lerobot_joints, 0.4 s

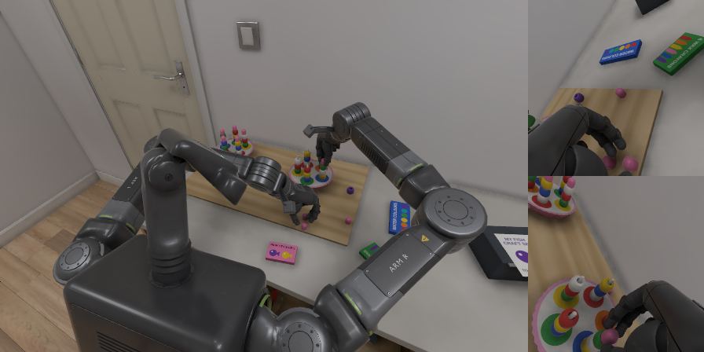R joints 129 41 -92 85 93 -65 16, 664 -164 885, 0 0 -100, 87 50 0, 13, tips 15 32 125, 24 61 126, 6 60 125, -10 40 64, -21 40 57. L joints 120 8 -87 105 71 -69 55, 465 -145 810, 0 0 -100, -66 75 0, 25, tips 15 -27 124, 24 -67 126, 6 -67 126, -10 -40 66, -22 -39 59. Torso joints 84. Base. Camera -40 -248 1403, 71 30 -64, 34 -94 -7
{"right_j1.pos": 128.6, "right_j2.pos": 40.8, "right_j3.pos": -92.3, "right_j4.pos": 84.5, "right_j5.pos": 93.4, "right_j6.pos": -65.3, "right_j7.pos": 16.2, "right_grip.pos": 14, "right_thumb_x.pos": 15.2, "right_thumb_y.pos": 31.9, "right_thumb_z.pos": 124.7, "right_index_x.pos": 24.3, "right_index_y.pos": 60.8, "right_index_z.pos": 126.0, "right_middle_x.pos": 6.3, "right_middle_y.pos": 60.1, "right_middle_z.pos": 125.3, "right_ring_x.pos": -9.5, "right_ring_y.pos": 40.4, "right_ring_z.pos": 63.7, "right_little_x.pos": -21.3, "right_little_y.pos": 39.9, "right_little_z.pos": 57.2, "left_j1.pos": 119.8, "left_j2.pos": 7.6, "left_j3.pos": -86.7, "left_j4.pos": 105.5, "left_j5.pos": 71.3, "left_j6.pos": -68.5, "left_j7.pos": 55.1, "left_grip.pos": 26, "left_thumb_x.pos": 15.0, "left_thumb_y.pos": -27.2, "left_thumb_z.pos": 124.3, "left_index_x.pos": 23.6, "left_index_y.pos": -66.9, "left_index_z.pos": 125.7, "left_middle_x.pos": 6.2, "left_middle_y.pos": -66.7, "left_middle_z.pos": 125.8, "left_ring_x.pos": -9.9, "left_ring_y.pos": -39.9, "left_ring_z.pos": 65.9, "left_little_x.pos": -21.7, "left_little_y.pos": -39.2, "left_little_z.pos": 59.2, "t1.pos": 83.9, "forward.pos": 0.0, "left.pos": 0.0, "turn_left.pos": 0.0}

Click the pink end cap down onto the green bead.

{"right_j1.pos": 130.6, "right_j2.pos": 40.0, "right_j3.pos": -93.0, "right_j4.pos": 83.0, "right_j5.pos": 95.3, "right_j6.pos": -66.3, "right_j7.pos": 15.5, "right_grip.pos": 21, "right_thumb_x.pos": 15.2, "right_thumb_y.pos": 28.9, "right_thumb_z.pos": 124.7, "right_index_x.pos": 24.3, "right_index_y.pos": 63.8, "right_index_z.pos": 126.0, "right_middle_x.pos": 6.3, "right_middle_y.pos": 63.1, "right_middle_z.pos": 125.3, "right_ring_x.pos": -9.5, "right_ring_y.pos": 40.4, "right_ring_z.pos": 64.7, "right_little_x.pos": -21.4, "right_little_y.pos": 40.1, "right_little_z.pos": 58.1, "left_j1.pos": 119.6, "left_j2.pos": 7.6, "left_j3.pos": -86.8, "left_j4.pos": 105.4, "left_j5.pos": 71.1, "left_j6.pos": -68.4, "left_j7.pos": 55.1, "left_grip.pos": 25, "left_thumb_x.pos": 15.1, "left_thumb_y.pos": -27.6, "left_thumb_z.pos": 124.3, "left_index_x.pos": 23.5, "left_index_y.pos": -66.4, "left_index_z.pos": 125.8, "left_middle_x.pos": 6.2, "left_middle_y.pos": -66.6, "left_middle_z.pos": 125.8, "left_ring_x.pos": -10.0, "left_ring_y.pos": -39.9, "left_ring_z.pos": 65.8, "left_little_x.pos": -21.3, "left_little_y.pos": -39.7, "left_little_z.pos": 58.9, "t1.pos": 84.9, "forward.pos": -0.1, "left.pos": 0.0, "turn_left.pos": 0.0}
